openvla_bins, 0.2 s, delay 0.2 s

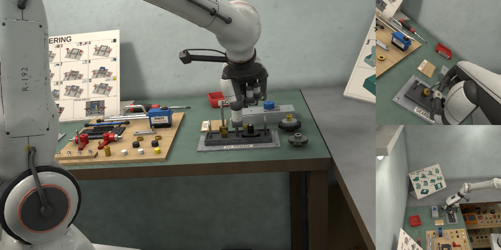R 123 -3 1002, 12 93 36, 13 -37 92, 5, tips 25 48 154, 25 85 156, 9 63 89, -14 60 80, -31 59 72. Base. Camera 400, -11 -93 -34

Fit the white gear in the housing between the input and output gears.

129 132 128 128 128 128 0 128 128 128 128 128 128 128 128 128 128 128 128 128 128 128 128 128 128
